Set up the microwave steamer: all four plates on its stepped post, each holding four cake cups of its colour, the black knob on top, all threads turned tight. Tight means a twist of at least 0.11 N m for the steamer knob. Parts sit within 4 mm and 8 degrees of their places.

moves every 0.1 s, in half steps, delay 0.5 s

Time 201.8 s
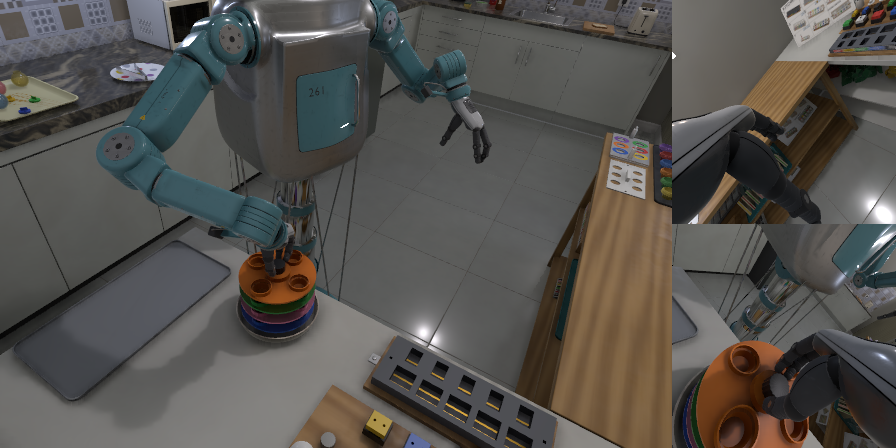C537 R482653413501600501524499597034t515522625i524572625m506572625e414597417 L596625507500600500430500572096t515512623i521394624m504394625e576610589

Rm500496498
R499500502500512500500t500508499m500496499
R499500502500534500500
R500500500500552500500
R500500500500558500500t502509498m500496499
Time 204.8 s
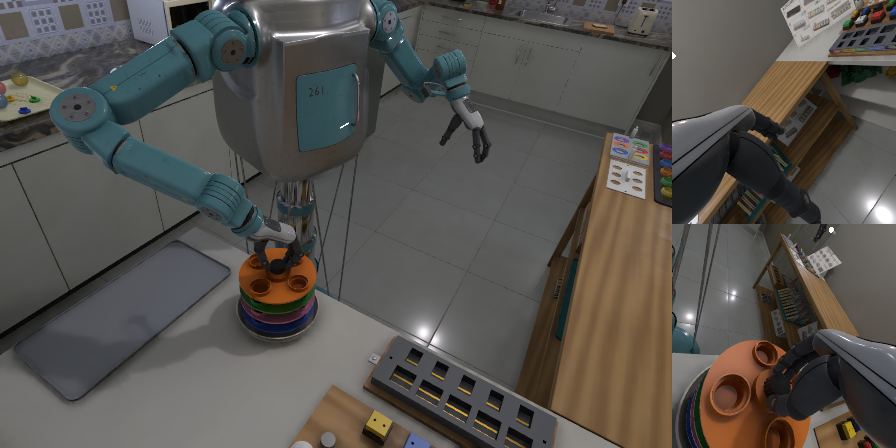C537 R481653413499600500595501531026t512527624i524567625m506569625e395583423 L596625507500600500430500572096t515512623i521394624m504394625e576610589

Rt502504499i499498499m500498499
Rt500499500i500501500m500501500
Rt500499500
Rt501498500i500502500m500502500
Rt501498500i500503500m500503500
Rt501495500i500506500m500505500
Rt501489500i500511500m500510500
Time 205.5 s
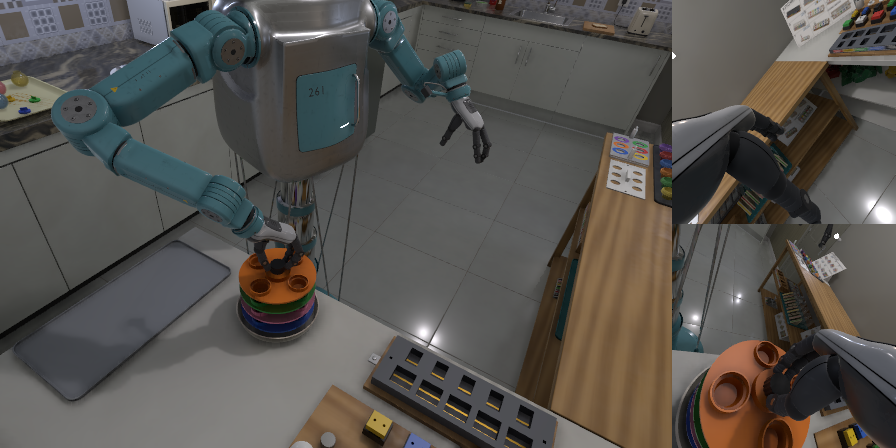C537 R481653413499600500593501536027t513526624i525567625m506569625e396584423 L596625507500600500430500572096t515512623i521394624m504394625e576610589

Rm500508500
Rt501493500i499506500
hold
hold
hold
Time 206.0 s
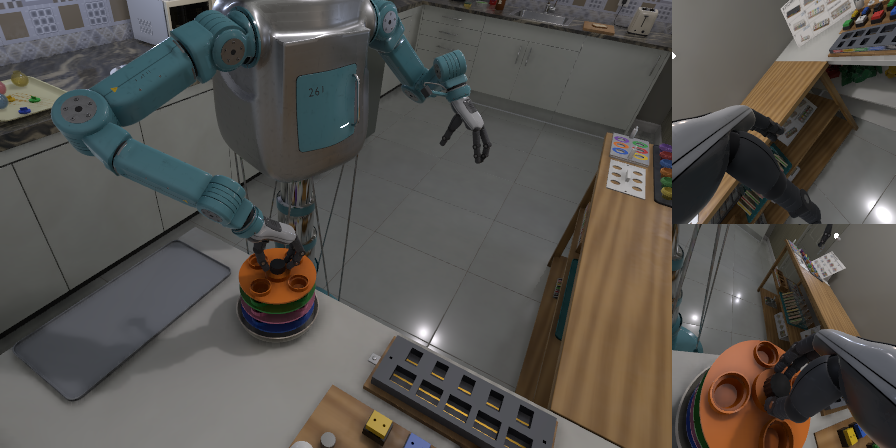C537 R481653413499600500594501535036t514522624i525572625m506574625e396584423 L596625507500600500430500572096t515512623i521394624m504394625e576610589

hold
R500498500
R500480500
R498460499
R486454501
R475460505e493388474
R471466510501498498500e516342459
R470468509e532338467
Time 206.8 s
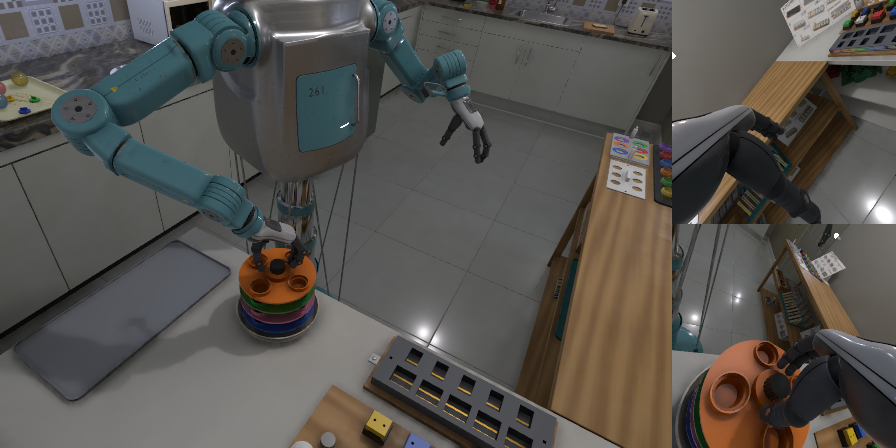C537 R481653413499600500594501535052t514513624i524580625m506581625e396584423 L596625507500600500430500572096t515512623i521394624m504394625e576610589

R454472509e521370494
R434478511499502502500e495410522
R420480515
R412480519
R414480520
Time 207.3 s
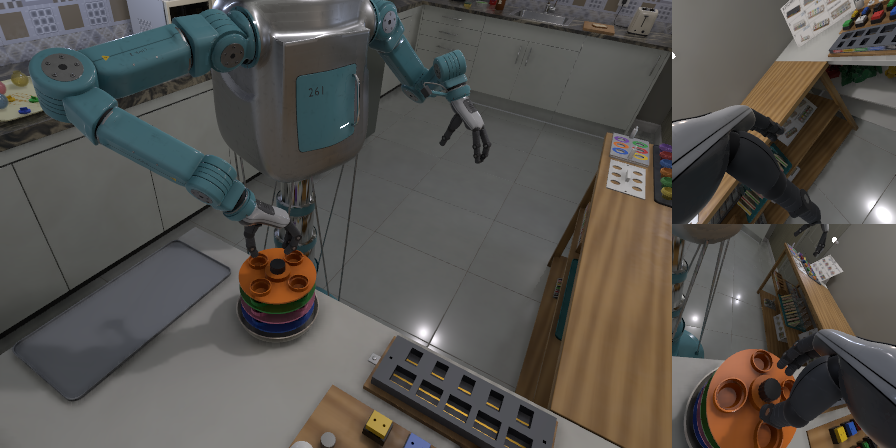C537 R477643414500600501593500536052t515513624i524580625m506581625e396560417 L596625507500600500430500572096t515512623i521394624m504394625e576610589

R431486518
R451492512502500501500
R475496505e488496518
hold
R499500502
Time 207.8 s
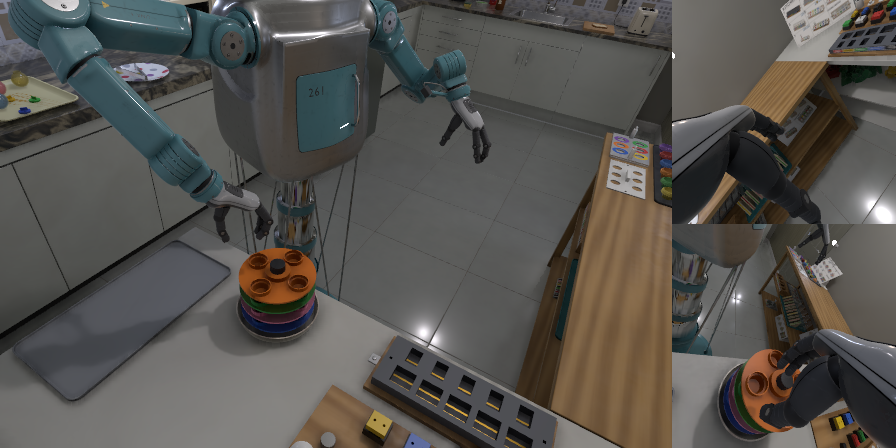C537 R461636417499600500594501535052t515513624i524580625m506581625e394536423 L596625507500600500430500572096t515512623i521394624m504394625e576610589

hold
R500500500
hold
hold
hold
